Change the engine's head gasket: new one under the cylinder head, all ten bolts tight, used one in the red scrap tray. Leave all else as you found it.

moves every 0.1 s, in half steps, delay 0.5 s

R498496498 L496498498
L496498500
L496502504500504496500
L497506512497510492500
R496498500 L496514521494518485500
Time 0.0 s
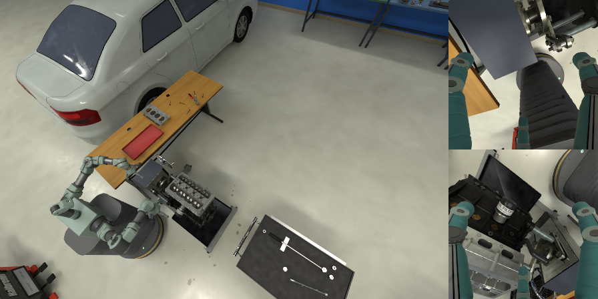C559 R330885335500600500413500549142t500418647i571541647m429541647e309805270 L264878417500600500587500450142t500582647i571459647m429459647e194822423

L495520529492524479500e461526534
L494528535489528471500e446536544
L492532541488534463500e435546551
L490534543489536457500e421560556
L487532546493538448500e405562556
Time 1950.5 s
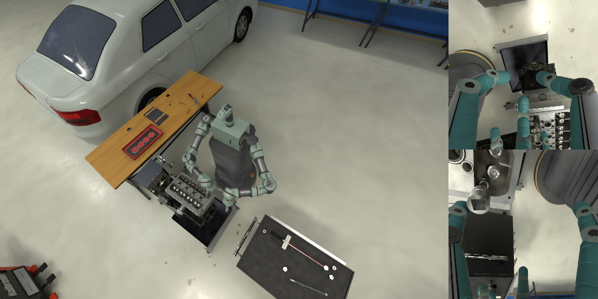C559 R442881379514599506575485564142t500414645i571541647m429541646e395837431 L472877342490599486475484405043t500530646i526485647m475486646e547821363

R518492442t500499500
R520492438t500498500
R509488435t500494498
R493488436t500488496
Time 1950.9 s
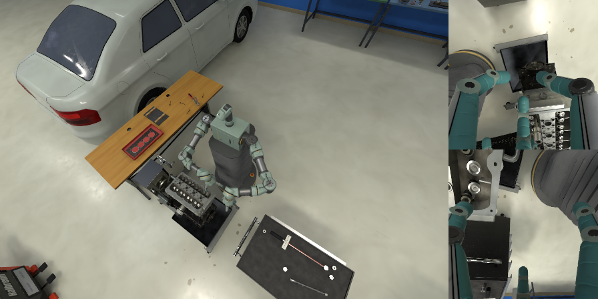C559 R441882391514599505575486565142t500420647i571541647m429541646e385840437 L472876342490599486475484405043t500530646i526485647m475486646e547821363

R482494478t500489495
R481500530t500497499
R477502565t500501500e449522531
R475502573t500502501e447520534
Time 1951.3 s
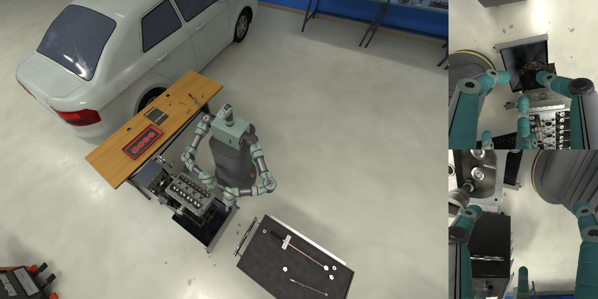C559 R446881381514599506575485564142t500426649i571541647m429541646e394838431 L472876342490599486475484405043t500530646i526485647m475486646e547821363

R490506573t500505502
R507508570t500510504
R519504524t500509504
R517494472t500502501
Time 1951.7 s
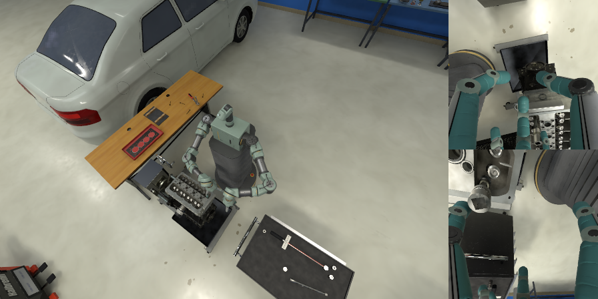C559 R442881381514599505575486565142t500413645i571541647m429541646e392838433 L472877342490599486475484405043t500530646i526485647m475486646e547821363

R520492440t500499500
R520490438
R511490434t500494498
R493490436t500488496
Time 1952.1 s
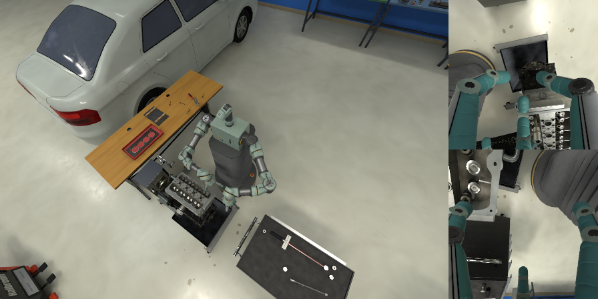C559 R441883391514599505575486565142t500419647i571541647m429541646e386840437 L472876342490599486475484405043t500530646i526485647m475486646e547821363

R480496478t500488495
R477500531t500496498
R475502565t500501500
R477502573e447516532
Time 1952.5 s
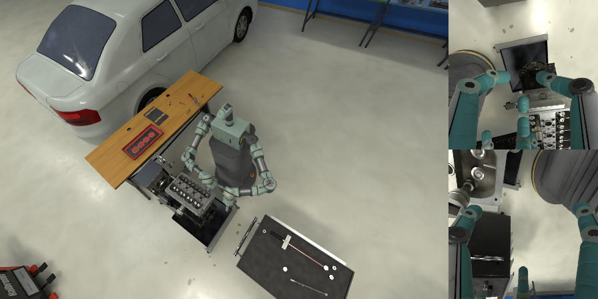C559 R446881381515599506575485564142t500426650i571541647m429541646e395838432 L472876342490599486475484405043t500530646i526485647m475486646e547821363

R492506573t500506502e459520528
R509508569t500510504e474520521
R519504524t500509504
R519496474t500502501
